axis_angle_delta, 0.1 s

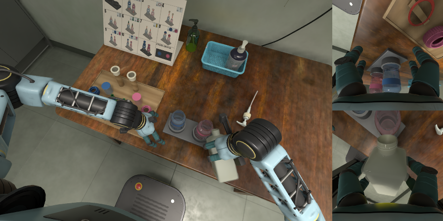R 378 -171 160, 9 7 -99, 60 -80 0, 62, tips 19 -37 131, 19 41 131, -19 38 131, -19 -39 131. L 389 71 66, 21 -31 -93, 82 57 0, 104, tips 18 60 131, 19 -60 131, -19 -61 131, -19 60 131. Base. Camera 211 -41 711, 39 14 -91, 36 -93 1

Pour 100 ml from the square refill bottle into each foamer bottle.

right position: 0.5 0.4 -0.1; rotation: -0.56 0.83 0.00 5.0; gripper: 4.7; thumb: 0.0 2.3 -0.4; index: 0.0 -4.0 -1.1; middle: 0.0 -3.7 -1.1; ring: 0.0 3.9 -1.1
left position: 0.0 0.0 0.0; gripper: 10.5; thumb: 0.0 0.0 0.0; index: 0.0 0.0 0.0; middle: 0.0 0.0 0.0; ring: 0.0 0.0 0.0
base: 0.0 0.0 0.0
